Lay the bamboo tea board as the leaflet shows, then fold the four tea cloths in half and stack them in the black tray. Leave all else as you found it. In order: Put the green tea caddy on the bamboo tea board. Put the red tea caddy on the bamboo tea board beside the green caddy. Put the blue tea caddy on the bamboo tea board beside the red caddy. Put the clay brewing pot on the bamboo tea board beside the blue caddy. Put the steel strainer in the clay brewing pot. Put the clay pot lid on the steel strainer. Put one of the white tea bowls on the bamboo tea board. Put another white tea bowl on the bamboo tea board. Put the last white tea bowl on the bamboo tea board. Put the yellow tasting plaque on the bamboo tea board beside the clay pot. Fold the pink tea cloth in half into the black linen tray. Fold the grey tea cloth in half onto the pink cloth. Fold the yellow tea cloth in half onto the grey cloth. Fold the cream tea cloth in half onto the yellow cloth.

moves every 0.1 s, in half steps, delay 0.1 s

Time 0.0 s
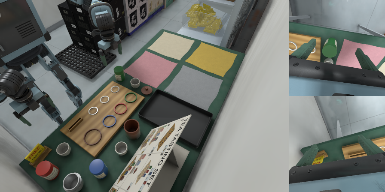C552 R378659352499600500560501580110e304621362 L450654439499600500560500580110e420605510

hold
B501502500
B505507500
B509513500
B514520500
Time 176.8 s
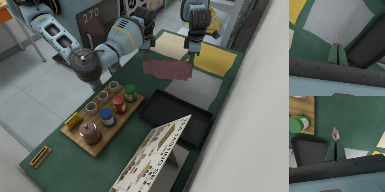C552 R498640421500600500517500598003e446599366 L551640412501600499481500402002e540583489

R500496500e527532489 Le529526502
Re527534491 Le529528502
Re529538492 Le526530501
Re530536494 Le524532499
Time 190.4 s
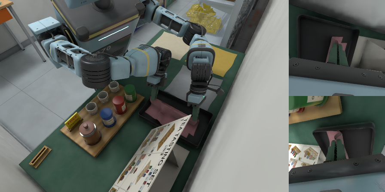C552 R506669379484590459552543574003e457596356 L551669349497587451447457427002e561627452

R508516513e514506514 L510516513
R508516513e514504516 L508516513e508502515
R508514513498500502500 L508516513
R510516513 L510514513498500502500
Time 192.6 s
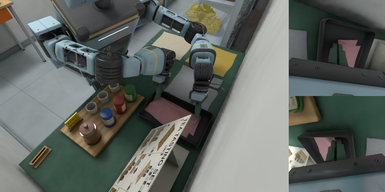C552 R512677388483589458552545573003e465602365 L556677358496586449448455428002e565631463

L500500500
hold
hold
hold
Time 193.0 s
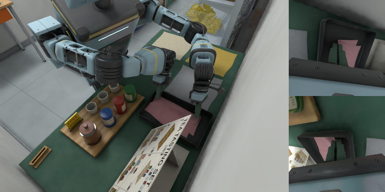C552 R512677388483589458552545573003e465602365 L556677358496587450448456427002e565631463

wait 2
Re497518494
Re497534492
R498500500500500500515e495534491 L500500500500500500516
R498496498e498508496 L500498498
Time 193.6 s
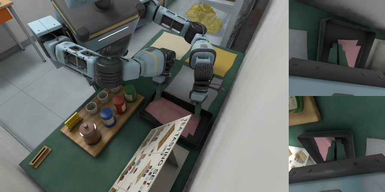C552 R512677388483589458552545573005e465605364 L556678358496587450448456427002e565631463

R495496495e498490496 L497496494
R497496494 L495496493
R497498494 L495498495
hold
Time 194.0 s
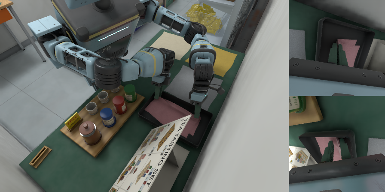C552 R511676387483589458552545573018e464606363 L556677357496587450448456427005e564631462

hold
R500498500 L500498502
R500494502 L500494504
R500490504 L501490506
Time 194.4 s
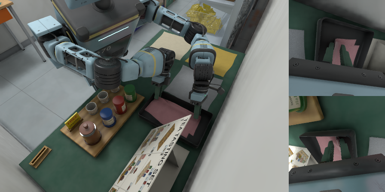C552 R511676387483589458552545573018e464605363 L556676357496587450448456427018e564631461

R503488508 L501488508
R503484510 L499484510
R503478510 L500480512
R505474511 L502474514
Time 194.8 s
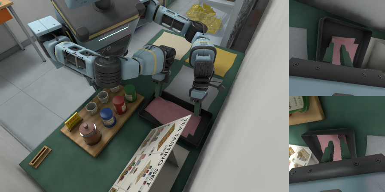C552 R511673388483589458552545573018e464604363 L556673359496587450448456427018e565630463

R506472513 L502472516
R506468517 L502468518
R508464519 L500464520
R508460519 L501462522
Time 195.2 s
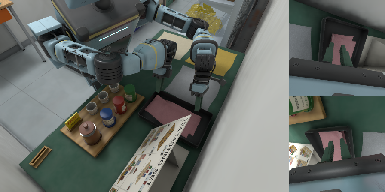C552 R513666392483589458552545573018e465601365 L556667362496587450448456427018e567627466

R508458519 L503460524
R506458519 L503460524e513474525
R506460519e508492515 L501462522e511476521
R508466515e507504511 L500466518
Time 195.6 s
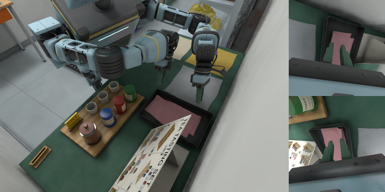C552 R514657396483589458552545573018e467597368 L557658368496587450448456427018e570623470

R506476513e509516511 L500474514
R503484508e507514507 L501484510
R502488504e504514503 L501488506
Re502508504 L500496504
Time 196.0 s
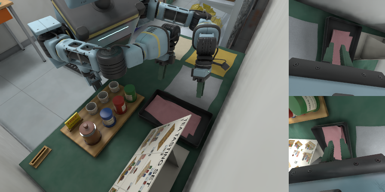C552 R515652398483589458552545573018e468599370 L557653370496587450448456427018e571620473

hold
R500500500
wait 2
R500500498e502492504 L500500498500498502500
Re498482500 L498500496502494504500
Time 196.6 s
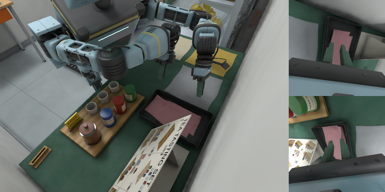C552 R516652398483589458552545573018e468600370 L557653371496587450448456427018e571620473

R500498496502500500500 L495500495503488508500
R497498494e495486495 L493500495505484511504
R497496490504502500500e493478493 L491496491508480513500
R497496490504500500503e488480487 L489498489510476515500
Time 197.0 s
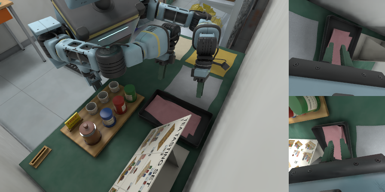C552 R515651397483589459552544573018e468597369 L556653370495588452456455422022e570620471

R497496488504500500500e491482489 L488500487510474517500
R496496486506500499500e488486483 L491500489510472519504
R496492484506500497500e485484480 L488496487510472519500
R496494484508500497500e484482482 L488498487510472517500e494494485
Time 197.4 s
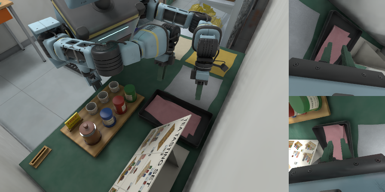C552 R515650395483591462552541575021e465593367 L554652367492590458477457413026e569619465

R496494480508500497500e481480480 L486498488510474517500e491498475
R493494479508500497504e481486478 L489500489510474519504
R493490479508500497500e477486475 L488494487510472519500
R493492477510500497500 L488498487510472517500
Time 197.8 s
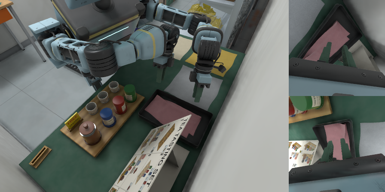C552 R513649391485593467553536577025e461589362 L551652365488592463501463407030e567618460

R495490476510500497500 L486498488510474517500
R495490476510500499504 L486500488510474517504
R493490477510500499500 L488500485510472517500
R493492477510500497500 L486504482508472517500
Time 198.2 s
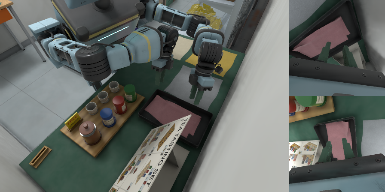C552 R512647386487596473554529579029e457589357 L548652362483593467524472407034e564618455

R493492477510500497500 L485510476508470515500
R493492479508500497503 L482516470508470513500
R496492480508500497500 L482520466507470511500
R496494482508500499500 L481524462505468511500
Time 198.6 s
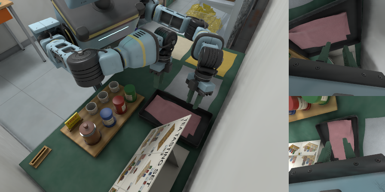C552 R511645381489597480554523581032e451589351 L545654357480593469547482414034e561619449

R496494484506500499500 L481524462505468511500
R496494486506502499500 L481526462505468511500
R497494488 L481524462505470509500
R497496488504500498503 L479524462505470509500
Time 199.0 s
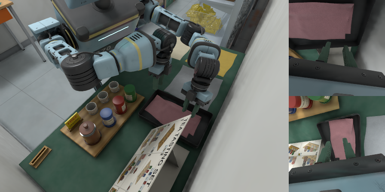C552 R510644378491598485555518582032e448590348 L541659349479593469567491427034e555621442

R497498492 L484520468505474507500
R497498492504500500500 L487516473505478507500
L492512481503484506500
R500498496 L495508489502490502500
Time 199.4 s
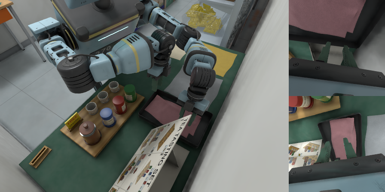C552 R509643376492599488555515582035e446590347 L537663342479593469581498441034e549622436

L497504494500496500500
hold
hold
hold
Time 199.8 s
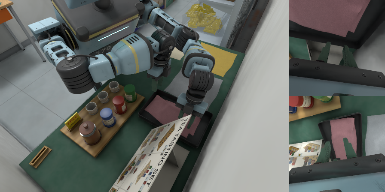C552 R509643375491599488555515582035e446590346 L536664340480593468583499445034e547622434

L500504500
L498510500
L496518499
L496524497
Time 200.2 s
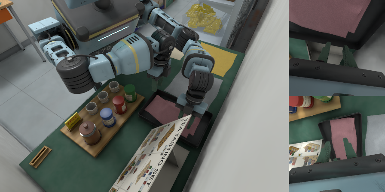C552 R509643375491599488555515582035e446590346 L536666340480593468583499445034e547623435

L496530497502500502500
L496534499e496508499
L496534499
L498530498
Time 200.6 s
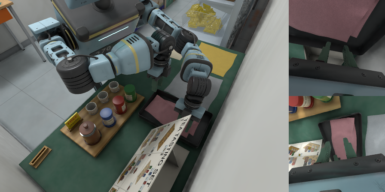C552 R509643375491599488555515582035e446590346 L535673340479593469583501445034e546625434

L498524498
L498518500
L500512500
L500508500
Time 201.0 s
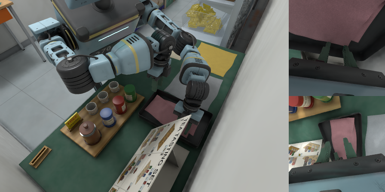C552 R509643375491599488555515582035e446590346 L535677340479593469583501445034e545627434

hold
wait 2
L500502500
L500504500
L500506500
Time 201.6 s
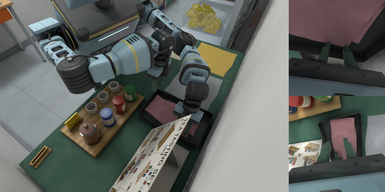C552 R509643375491599488555515582035e446591346 L535678340479593469583500445034e545628434

L500508500
L500508500
L500508500
L500506500
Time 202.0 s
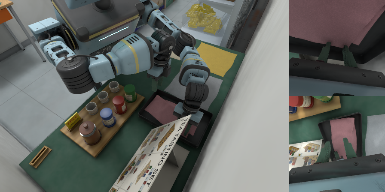C552 R509643375491599488555515582035e446591346 L535680340479593469583500445034e545629434

L500508500
L500508500
L500510500
hold
L500508500
hold
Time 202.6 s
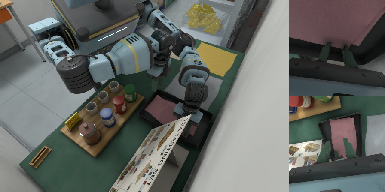C552 R509643375491599488555515582035e446590346 L535680340479593469583500445034e544629434

hold
hold
hold
L500508500500500500495
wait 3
L500508500502500500495
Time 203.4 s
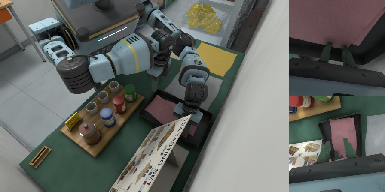C552 R509643375491599488555515582035e446591346 L535680339479593468583500445030e545629434

hold
hold
hold
L500508500500500500495
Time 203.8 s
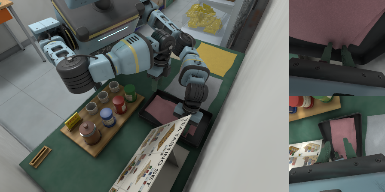C552 R509643375491599488555515582035e446591346 L535680339479593469583500445026e544629434

hold
hold
hold
L500508502500500500495
hold
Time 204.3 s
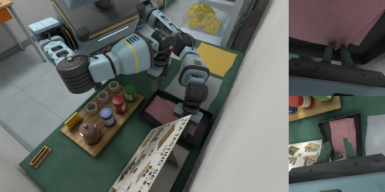C552 R509643375491599488555515582035e446591346 L535680339479593469583500445022e544629434

hold
hold
L500508500502500500495
hold
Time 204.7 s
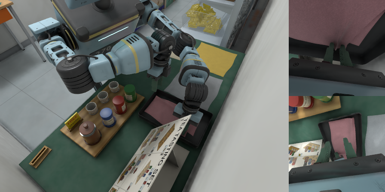C552 R509643375491599488555515582035e446591346 L535680339479592468583500445013e545629434

hold
hold
L500510502500500502496
hold
L500508502502500500500
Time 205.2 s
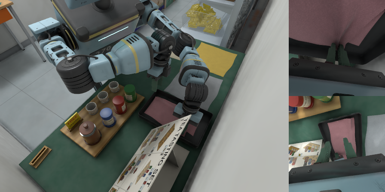C552 R509643375491599488555515582035e446590346 L535680339479592468583500445009e545629434

hold
L500508500502500500497
hold
L500508500500500500503
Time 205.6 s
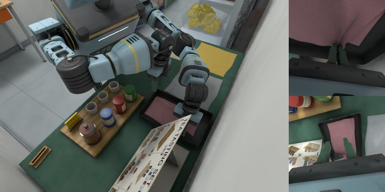C552 R509643375491599488555515582035e446591346 L535680339479593469583500445004e544629434

hold
L500508500502500500495
hold
hold
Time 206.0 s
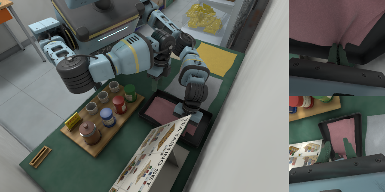C552 R509643375491599488555515582035e446591346 L534680339479593469583500445003e544629434

L502508500
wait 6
L502502500
L502502502
L502496504
L503490506
L505482507
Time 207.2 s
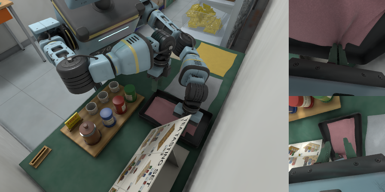C552 R509643375491599488555515582035e446591346 L535680340479593469583500444002e545629434

L503478508
L505476509
L505478511
L508478513
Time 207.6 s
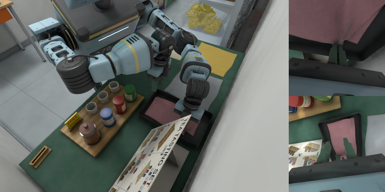C552 R509643375491599488555515582035e446590346 L536676342479593469583500445002e547628436

L508480515
L508482515
L506482515
L508484513
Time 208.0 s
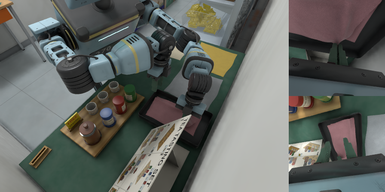C552 R509643375491599488555515582035e446590346 L537671345479593469583500444002e550627438

L507488509
L505492507
hold
L502498502
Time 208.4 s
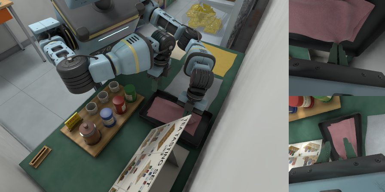C552 R509643375491599488555515582035e446591346 L539668347479593469583500444002e552626441

hold
L500500500
hold
hold
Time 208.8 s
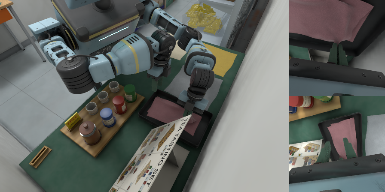C552 R509643375491599488555515582035e446591346 L539668347479593469583500445002e553626441

hold
L500502500
L500506500
L500510500
L500512500
L500516498
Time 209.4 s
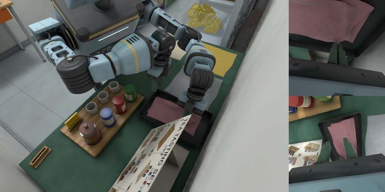C552 R509643375491599488555515582035e446590346 L539669347479593469583500444002e552626441

L500520498
L498522498
L500522498
L500520498
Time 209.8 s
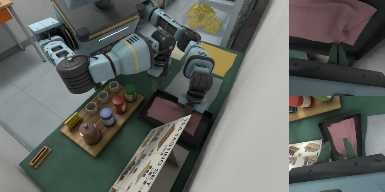C552 R509643375491599488555515582035e446590346 L539673347479593469583500445002e552628441

L500518498
L500516498
L500512500
L500508500
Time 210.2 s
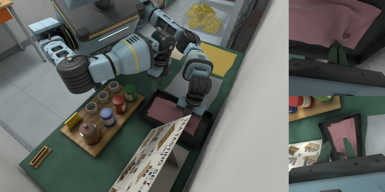C552 R509643375491599488555515582035e446590346 L539677346479593469583500444002e551630440

L500506500
hold
hold
hold
